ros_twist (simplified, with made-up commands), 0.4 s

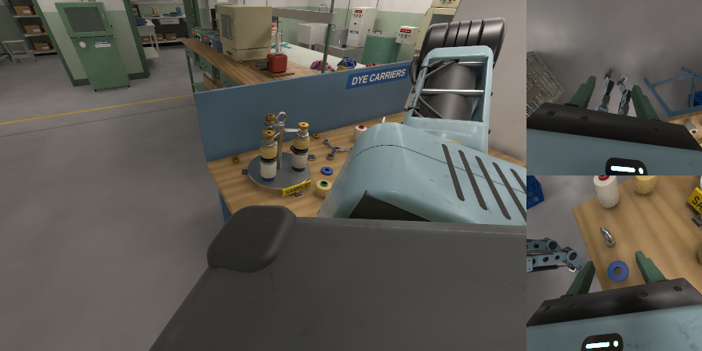R 76 -584 74, 59 43 -69, 59 -81 0, 73. L 398 253 317, 0 1 -100, 31 -95 -1, 64. Base. Head -66 38. Camera 123 -79 578, 32 -72 -61, -91 -41 0

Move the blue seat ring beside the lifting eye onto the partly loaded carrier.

right_twist: {linear: {x: -0.003, y: 0.002, z: -0.048}, angular: {x: 0.00, y: 0.00, z: 0.00}}
right_gripper: {position: 0.073}
left_twist: {linear: {x: 0.000, y: 0.000, z: 0.000}, angular: {x: 0.00, y: 0.00, z: 0.00}}
left_gripper: {position: 0.064}
cmd_vel: {linear: {x: 0.000, y: 0.000}, angular: {z: 0.000}}
head: {pan: 0.00, tilt: 0.00}
